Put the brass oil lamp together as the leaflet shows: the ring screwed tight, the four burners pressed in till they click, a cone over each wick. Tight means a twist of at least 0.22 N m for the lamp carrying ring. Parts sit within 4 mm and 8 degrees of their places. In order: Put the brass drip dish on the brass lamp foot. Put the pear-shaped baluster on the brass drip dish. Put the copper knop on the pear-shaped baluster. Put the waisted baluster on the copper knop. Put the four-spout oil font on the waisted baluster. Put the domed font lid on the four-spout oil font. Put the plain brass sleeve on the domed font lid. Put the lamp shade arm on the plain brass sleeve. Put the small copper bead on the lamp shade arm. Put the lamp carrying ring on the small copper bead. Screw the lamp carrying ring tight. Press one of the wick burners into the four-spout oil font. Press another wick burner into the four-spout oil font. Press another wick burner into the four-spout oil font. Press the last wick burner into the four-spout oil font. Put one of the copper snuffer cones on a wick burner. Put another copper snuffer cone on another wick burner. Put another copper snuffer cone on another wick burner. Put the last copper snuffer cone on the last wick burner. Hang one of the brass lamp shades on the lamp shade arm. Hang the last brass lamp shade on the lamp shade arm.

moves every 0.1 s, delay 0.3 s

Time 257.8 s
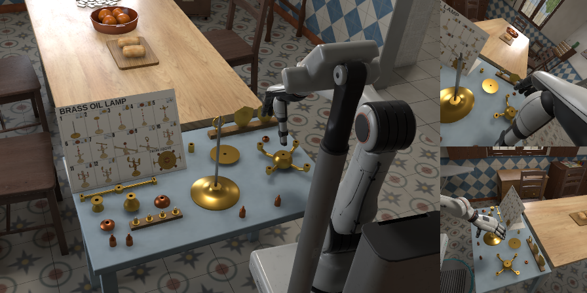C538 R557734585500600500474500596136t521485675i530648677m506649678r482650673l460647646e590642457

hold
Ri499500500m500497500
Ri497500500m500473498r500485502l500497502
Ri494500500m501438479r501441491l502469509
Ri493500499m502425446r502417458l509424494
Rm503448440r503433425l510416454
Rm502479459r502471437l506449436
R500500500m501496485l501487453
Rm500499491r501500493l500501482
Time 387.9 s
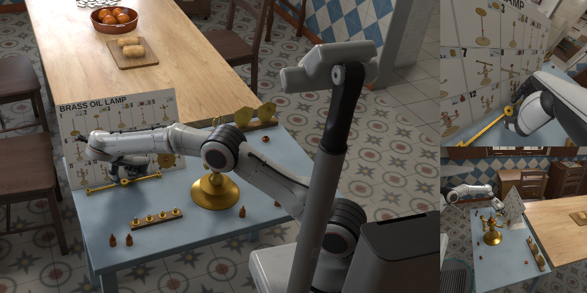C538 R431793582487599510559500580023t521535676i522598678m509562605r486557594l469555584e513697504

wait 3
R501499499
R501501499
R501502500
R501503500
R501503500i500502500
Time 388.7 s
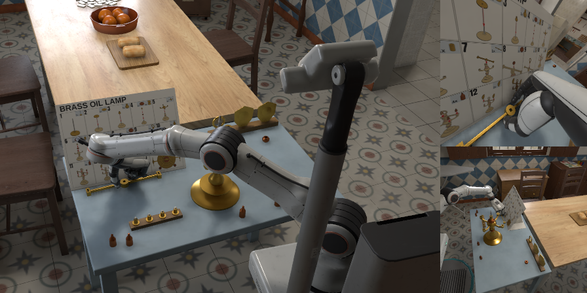C538 R431796583486599510559500580023t521535676i522598678m509562605r486557594l469555584e512699504

R501504499
R501502500i499502500
Ri499502500
Ri499503500
hold
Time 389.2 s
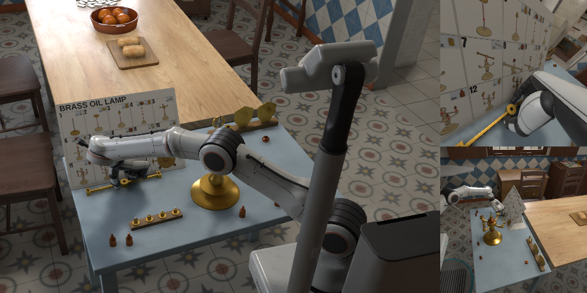C538 R431797583486599510559500580023t521535676i522597678m509562605r486557594l469555584e512700504

hold
hold
R501500499
R501501499
R501503499
R501499500i500502501
Ri500502501
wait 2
R501499499t500499500
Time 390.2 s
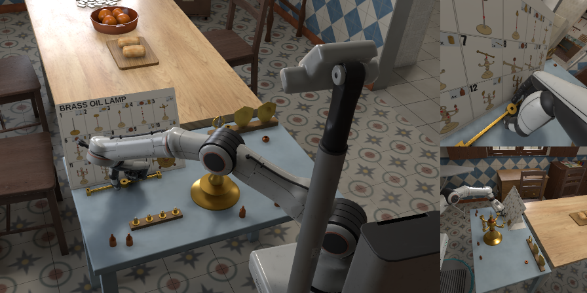C538 R431798583486599510559500580024t521535676i521599678m509562605r486557594l469555584e512700504

Ri500501500
Rt500500501i500499500
Rt500506500i500492500
R501498500t500512500i501487500
Rt500513500i501486500
Rt501502499i500497499
R501498499t502504498i500494497m500500497r500501497l501501498
Rt503510496i502489495m500500495r500500496l501501496
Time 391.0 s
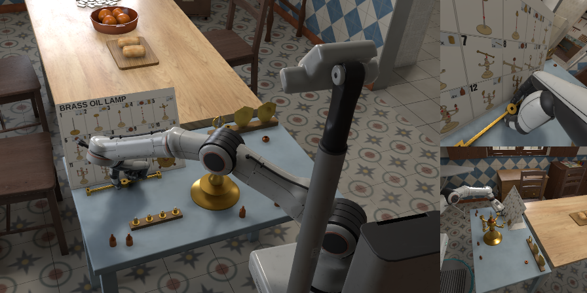C538 R431798583486599510559500580013t520542677i522591679m509562605r486557594l469555584e512700504

Rt502513496i501488496r500500496
Rt501515496i502487496m500500495r500500496l501501496
Rt500511498i501490498m500500496r500500496l501501497
Rt500506499i501495499m500500496r500501496l501501497
Rm500500496r500501496l500501497
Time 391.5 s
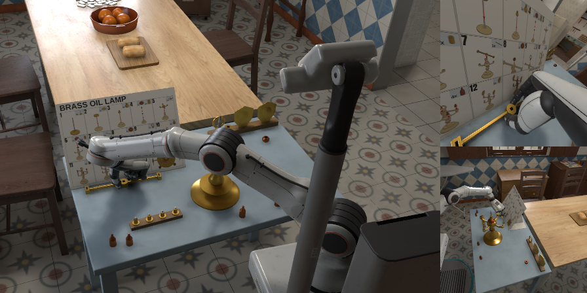C538 R431798583486599510559500580011t522542676i522588677m509562600r486557589l470556581e512700504

Rm500500496r500501496l500501497
Rm500500496r500501496l500501497
Rm500501497
Rm500501497r499502498
hold
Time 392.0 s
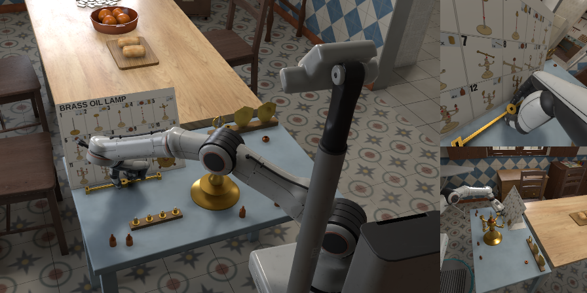C538 R431798583486599510559500580012t521542676i522589678m509562594r486558583l470558575e512700504

R502492499
R502483499
R501478500
R501479500i501493498r500501499l500500499
R501486499t501508498i501492498m500501500
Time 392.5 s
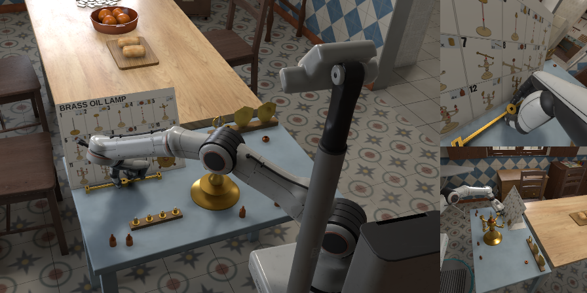C538 R431796583486599510559500580012t521542676i522589678m509563590r486560581l469559574e512699504

R501493499t501510497i501490497m500501499
Rt501512497i501489497l500501499
Rt501513497i501487497
Rt501514496i502486496r500501499
R503490500
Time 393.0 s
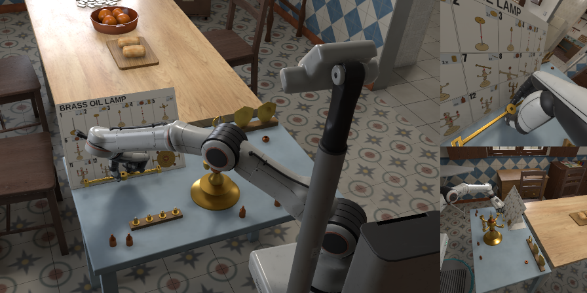C538 R431789583486599510559500580012t521543676i522589678m509564589r486561580l469559573e513696504

R506481500
R514469502
R523463504
R528458505
R530457505
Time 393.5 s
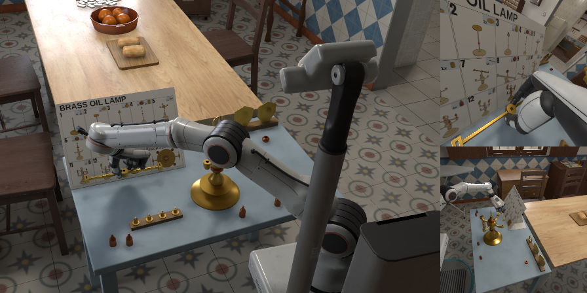C538 R432784583486599510559500581012t521543676i522588678m509564589r486561579l468560572e514693503

R530455505
R530455505500499499500
R530456505
R531455505
R531455505
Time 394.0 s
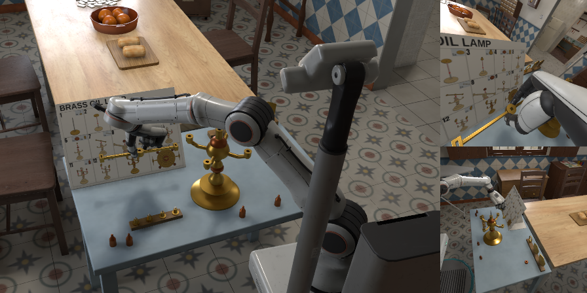C538 R447762585485598511559500581012t521543676i522588678m509564589r486561579l468560572e527673501

R530456505500499499500
R531457504
R532458501
R535459498500499499500
R537462495
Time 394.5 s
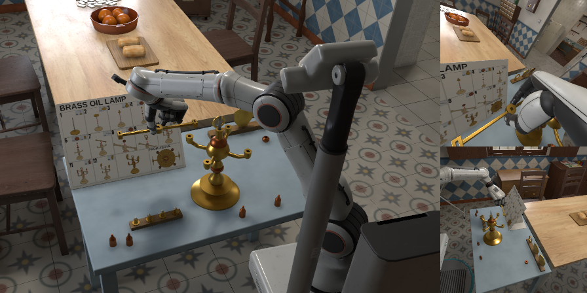C538 R464738588486598511557500582012t521543676i522588678m509564589r486561579l468560572e543658497

R539464492500498499500
R540466489500498499500
R542469485500498499500
R542473482500498499500
R545478481500497499500
